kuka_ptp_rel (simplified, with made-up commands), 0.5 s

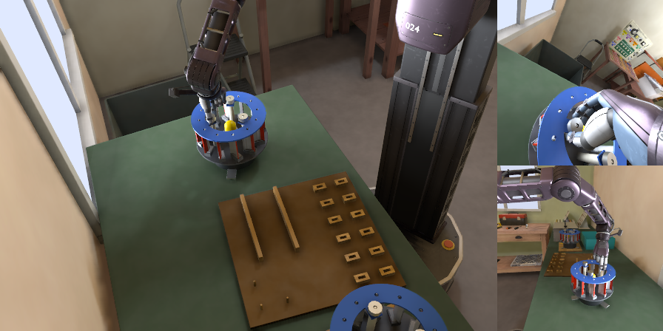R joints 104 43 -143 70 106 -81 158, 483 -390 1032, 11 9 -99, -76 -64 -14, 20, tips 13 22 105, 20 55 106, 5 54 105, -9 36 47, -18 35 43. Torso joints 815. Base. Camera 1108 347 1853, -48 -48 -73, -63 77 -9

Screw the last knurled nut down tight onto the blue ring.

PTP_REL {A1 6.27, A2 8.30, A3 -0.76, A4 19.10, A5 -25.14, A6 9.38, A7 -23.34}
GRIP(39.8)
SET_thumb({thumb_x -0.3, thumb_y -8.0, thumb_z 0.1})
SET_index({index_x 0.1, index_y 10.8, index_z -0.9})
SET_middle({middle_x 0.0, middle_y 11.1, middle_z -0.1})
SET_ring({ring_x 0.2, ring_y -1.7, ring_z 5.0})
SET_little({little_x 0.5, little_y -2.6, little_z 4.8})
